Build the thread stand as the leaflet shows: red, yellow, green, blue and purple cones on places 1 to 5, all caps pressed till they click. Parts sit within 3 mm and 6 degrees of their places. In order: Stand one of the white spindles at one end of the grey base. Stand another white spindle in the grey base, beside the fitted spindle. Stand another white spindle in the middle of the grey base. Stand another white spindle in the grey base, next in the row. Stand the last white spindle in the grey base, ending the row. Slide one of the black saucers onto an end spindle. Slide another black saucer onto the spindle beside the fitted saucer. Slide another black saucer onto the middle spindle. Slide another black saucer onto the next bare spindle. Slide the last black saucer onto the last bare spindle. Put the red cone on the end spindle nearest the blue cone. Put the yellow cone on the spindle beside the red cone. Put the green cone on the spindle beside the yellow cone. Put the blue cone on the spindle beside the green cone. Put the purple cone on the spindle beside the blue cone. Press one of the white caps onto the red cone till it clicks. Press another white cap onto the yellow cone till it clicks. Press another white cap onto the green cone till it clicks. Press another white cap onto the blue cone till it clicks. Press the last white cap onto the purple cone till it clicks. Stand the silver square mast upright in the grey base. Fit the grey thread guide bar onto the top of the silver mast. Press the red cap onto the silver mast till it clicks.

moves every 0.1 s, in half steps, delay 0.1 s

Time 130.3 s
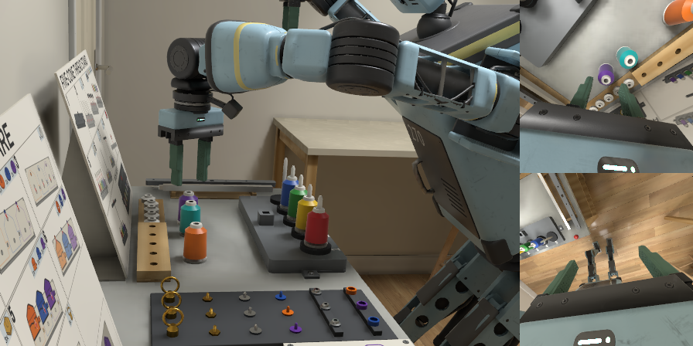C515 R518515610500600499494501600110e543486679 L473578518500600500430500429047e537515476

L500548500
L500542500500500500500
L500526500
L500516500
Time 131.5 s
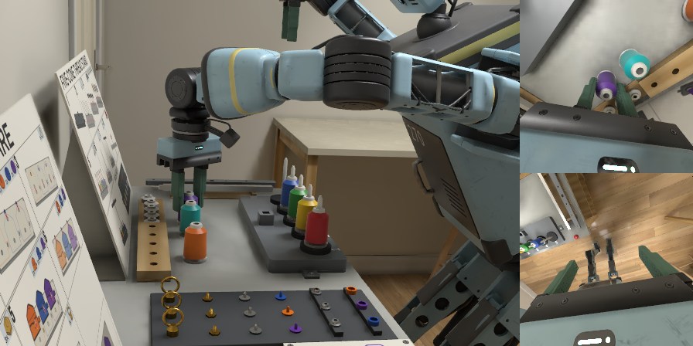C515 R518515610500600499494501600110e543486679 L473589518500600500429500430034e536521476

L500496500
L500474500
L500446500
L507420503
L517408510
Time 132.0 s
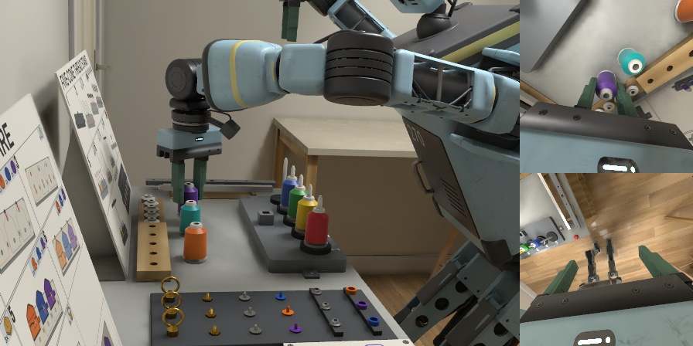C515 R518515610500600499494501600110e543486679 L472583518500600500429500429034e536518476

L546422525e520452489
L573446539e526456481
L587460545
L592466549
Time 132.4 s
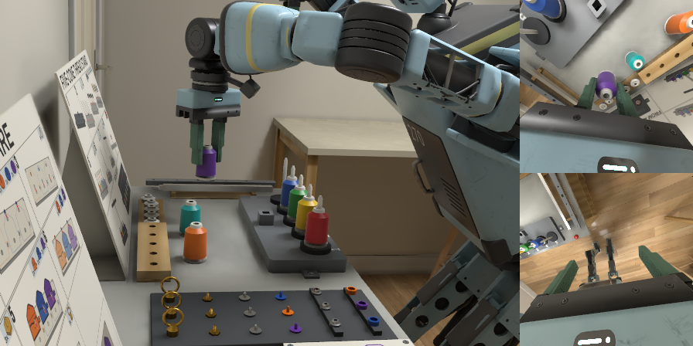C515 R518515610500600499494501600110e543486679 L482567523499600500429500430034e541508473

L592470549
L591470551
L588474548e515470500
L580480542e513470506
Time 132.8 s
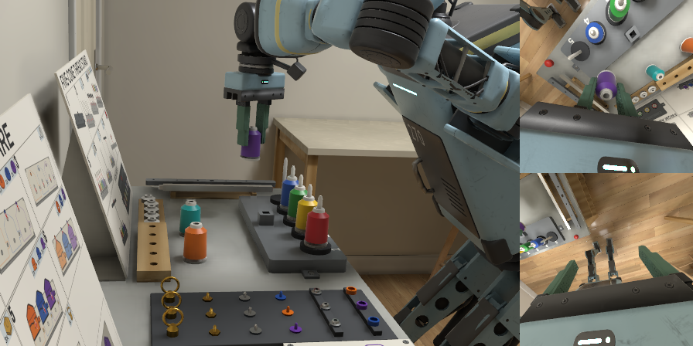C515 R518515610500600499494501600110e543486679 L502560534499600500429500430034e545503470

L560492533
L538502523
L521508512
L510508507
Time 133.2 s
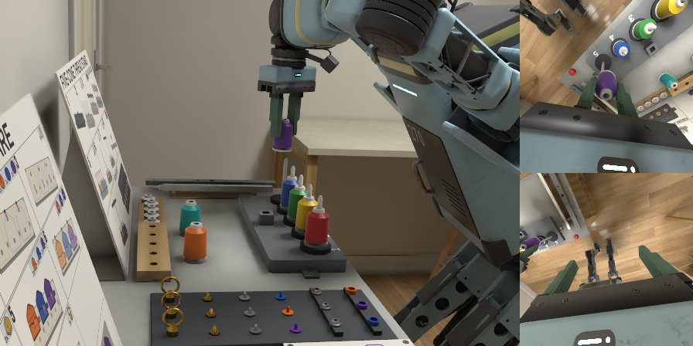C515 R518515610500600499494501600110e543486679 L515557541500600500429500429034e547498471

L505506502
hold
L500500500
hold
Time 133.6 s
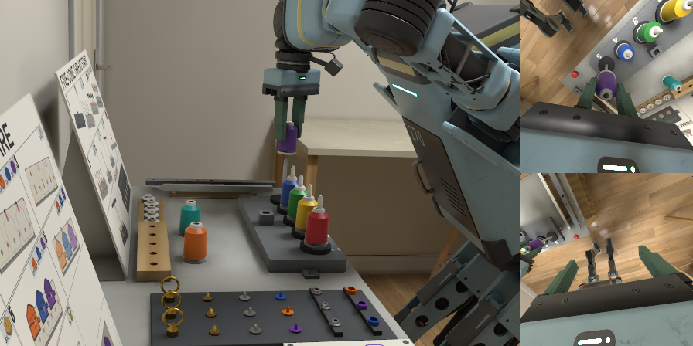C515 R518515610500600499494501600110e543486679 L517559542500600500429500429034e547498471

hold
L500512500
L500522500501500503500
L500526500
L500528500
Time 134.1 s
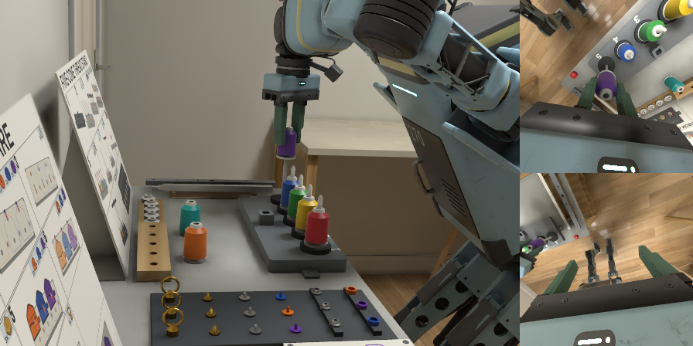C515 R518515610500600499494501600110e543486679 L517562542499600501429500429034e546499471

L500538500
L500550500
L500558500e487522505
L500560500e488522501
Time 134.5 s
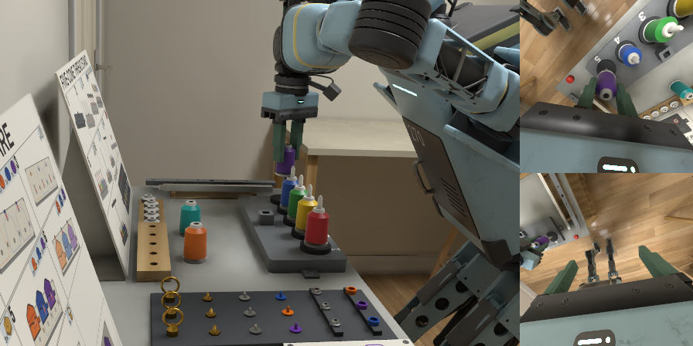C515 R518515610500600499494501600110e543486679 L517571542499600500429500429034e544503471

L500546500e490520502
L500532500e495510502
L500520500e497504503
L500512500e497506503
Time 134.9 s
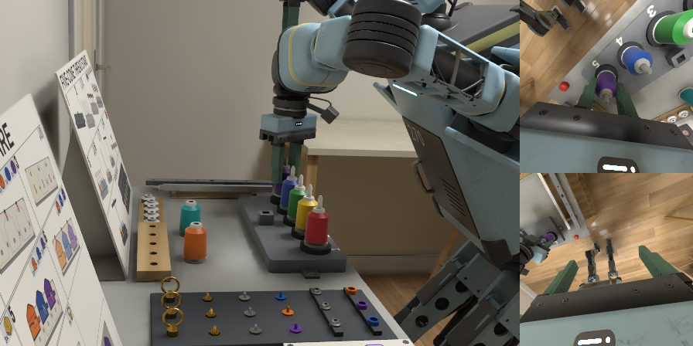C515 R518515610500600499494501600110e543486679 L517581542499600500429500429034e542507471

L500506500e497506501
hold
hold
hold
L500502500500500500514
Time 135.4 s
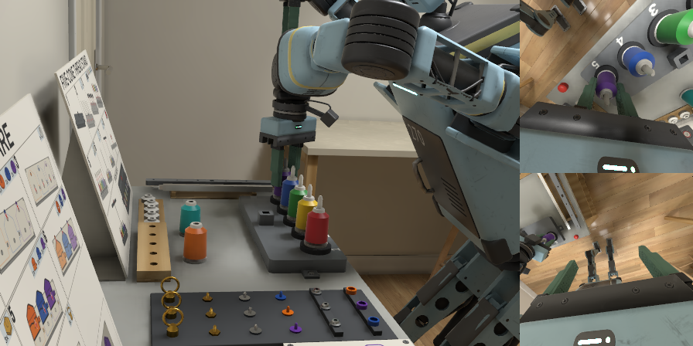C515 R518515610500600499494501600110e543486679 L517582542499600500429500430034e542508472

hold
hold
hold
L500490500
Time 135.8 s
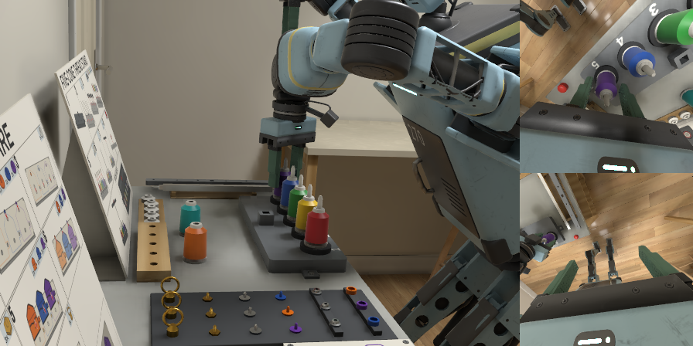C515 R518515610500600499494501600110e543486679 L517582542499600500429500430048e542508472

L500472500
L500456500
L500448500
L500454500
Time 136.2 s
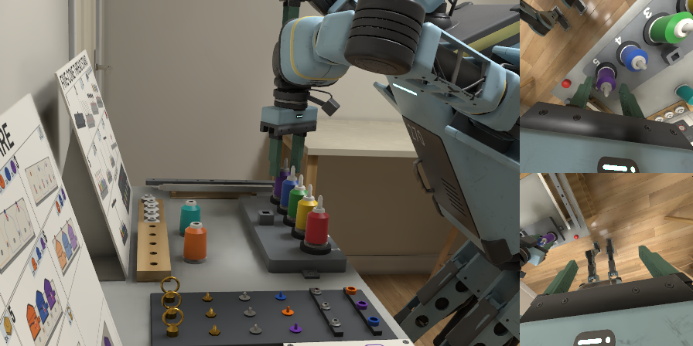C515 R518515610500600499494501600110e543486679 L517575542499600501429500430048e543506471

L500468500
L500480500
L500488500
L498492499
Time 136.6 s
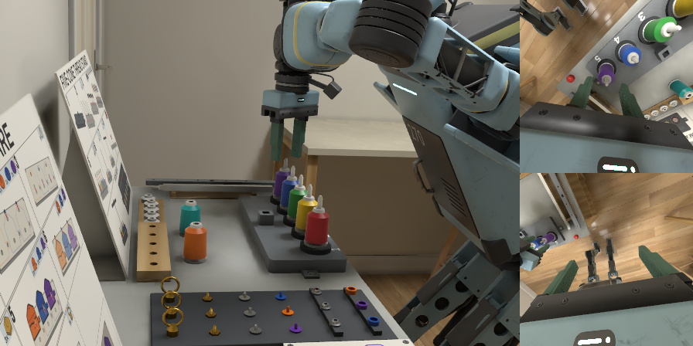C515 R518515610500600499494501600110e543486679 L517568542499600501429500430048e544503471

hold
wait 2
B500499501
B502494505
B504488510
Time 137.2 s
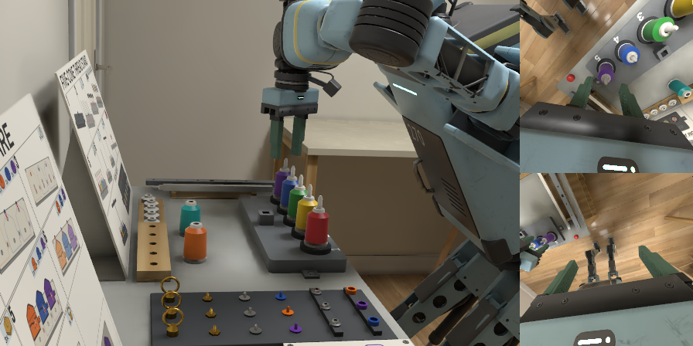C515 R518515610500600499494501600110e543486680 L517568542499600500429500429048e545503471

B507482515
B509476520
L499500502 B510472523
B511469526
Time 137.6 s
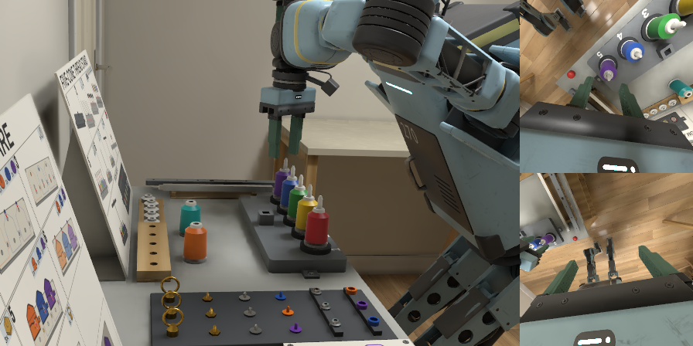C515 R513515612500600499490501599110e536486683 L515568545499600501432500426048e546503475

B512467528
B513466529
B513466529
B512467527
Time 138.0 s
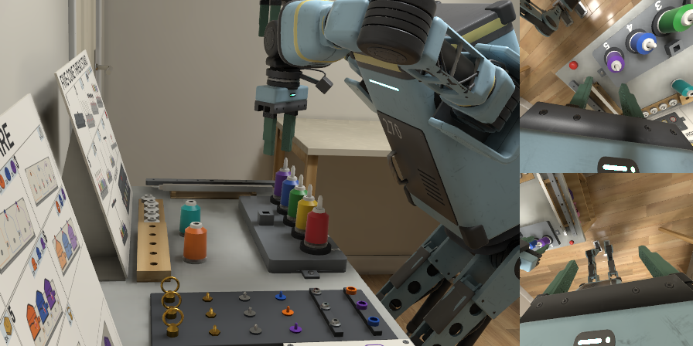C515 R505515617500600499481501598110e521486690 L512568550499600500439500421048e549503483

B511470525
B509474522
B507479518
B506484514
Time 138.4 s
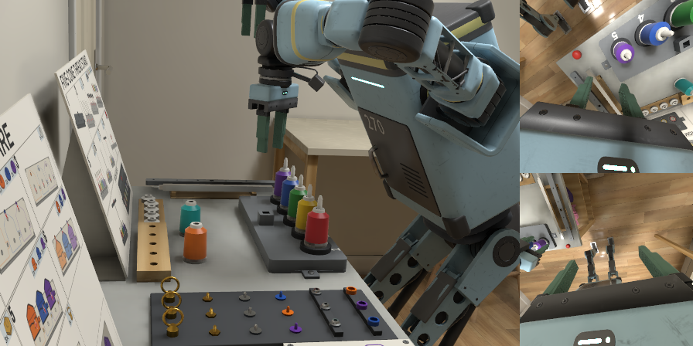C515 R496515622500600499474501597110e507486694 L509568555499600500445500416048e551502491

B504490509
hold
hold
hold
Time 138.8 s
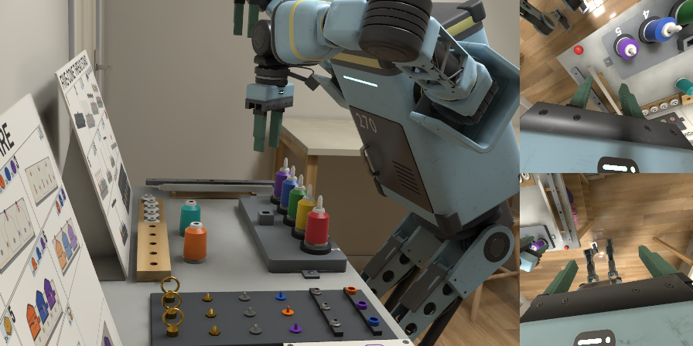C515 R492515623500600499471501596110e501486696 L507568556499600500447500415048e552502493

L482504496504508502490
L459510493505516504500
L442514488507524505500
L432516485510530507500
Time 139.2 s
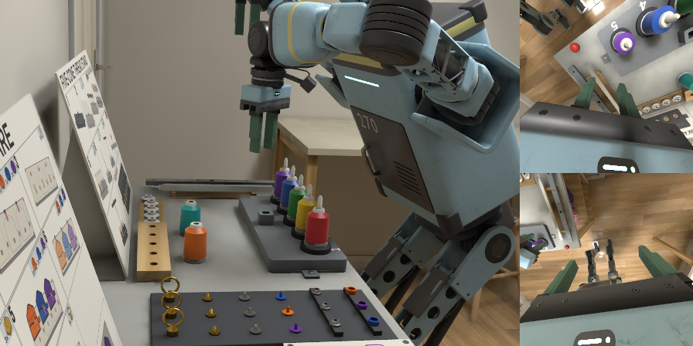C515 R493515622500600499471501596110e502486696 L504569555497600502442500418038e551505493

L428518484511534509500
L426518485511534509500e482528505
L426518485509534508500
L426518485509534508500
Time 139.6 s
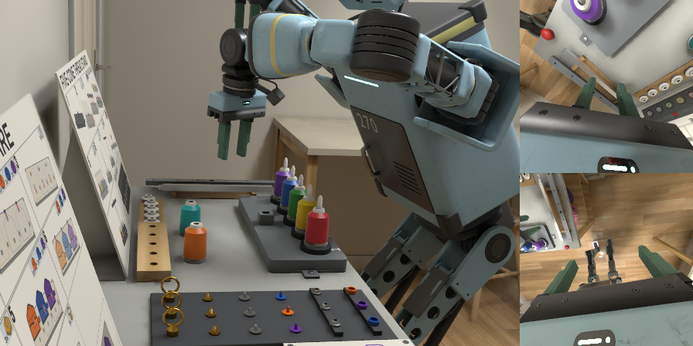C515 R493515622500600499471501596110e502485696 L488572552494599511424502435038e547511493

L428518486511532509500
L429516486511532509500
L434514486509528508500
L436510487506522507500
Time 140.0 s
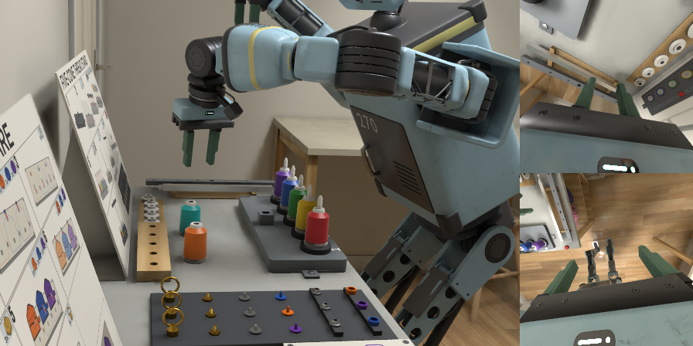C515 R493515622500600499471501596110e502485696 L472576548492597521410502456038e542519496

L431506487503512503500
L427504487
L440502491
L459502495499500502500
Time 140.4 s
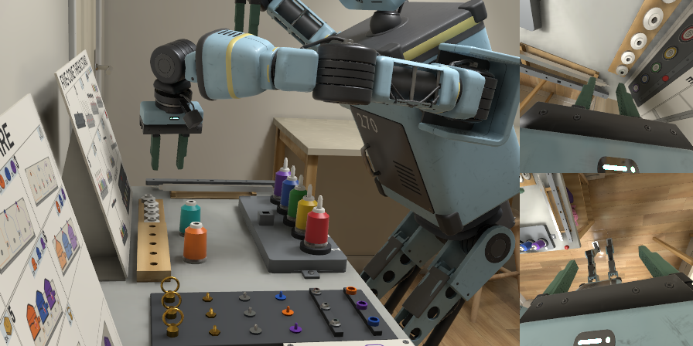C515 R493515622500600499471501596110e502485696 L457578545492597525406501466038e534524505

L476500496
L486498498
L492500499
hold
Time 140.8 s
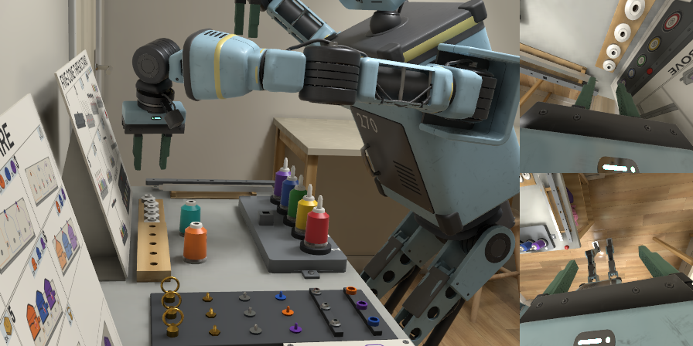C515 R493515622500600499471501596110e502485696 L451578544491597524406500466038e530525511

L500500500
hold
hold
hold
L500520500
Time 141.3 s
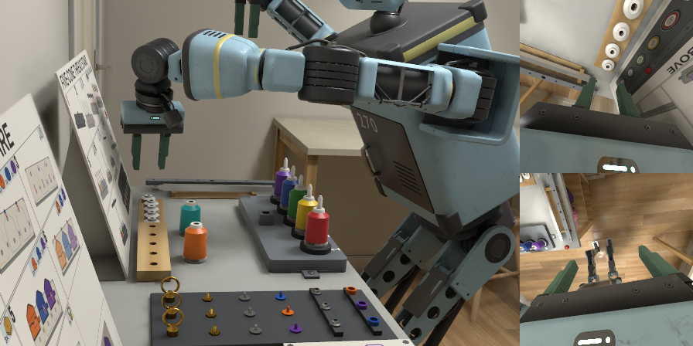C515 R493515622500600499471501596110e502485696 L450578544491597524406500466038e530525512

L499542502
L500556500
L500554500
L500544500
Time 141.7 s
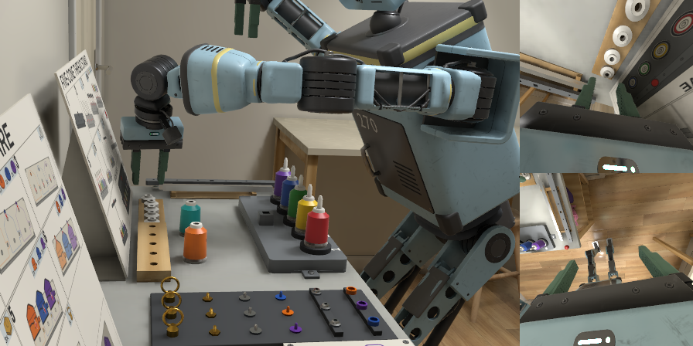C515 R493515622500600499471501596110e502485696 L450587544491597524406500466038e530529512

L500532500
L500522500
L500514500
L500508500
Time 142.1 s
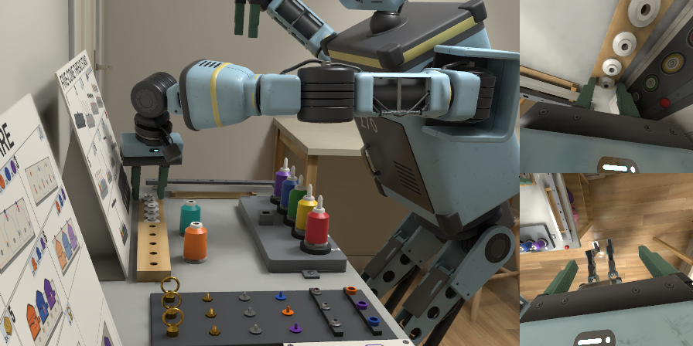C515 R493515622500600499471501596110e502485696 L450593544491597524406500466038e529533512

hold
L500500500
L500500500500500500478
hold
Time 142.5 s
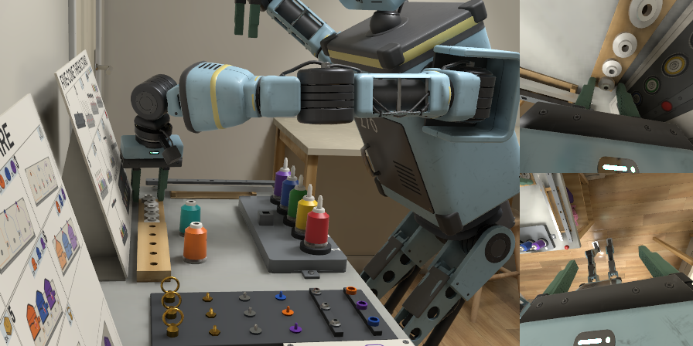C515 R493515622500600499471501596110e502485696 L450594544491597524406500466037e529534512

hold
hold
L500496500e500492500
L500474500e500480500
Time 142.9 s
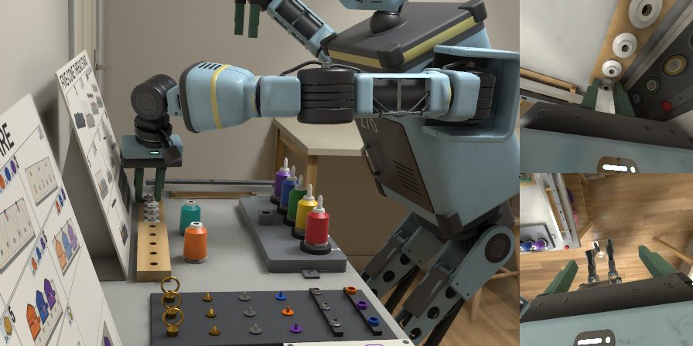C515 R493515622500600499471501596110e502485696 L450594544491597524406500466026e529534512

L500450500e500470500
L504432502
L514432502
L542448503
